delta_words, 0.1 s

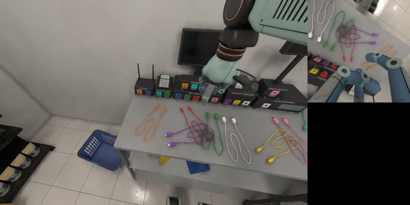R 188 290 293, 0 100 0, -99 0 16, 36, tips 0 28 102, 21 12 147, -21 12 147. Base. Head 9 47. Camera 584, 0 73 68, 100 0 0

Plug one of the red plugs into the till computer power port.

R down 21 away 1t500500499i500500500m500500500 B500500500
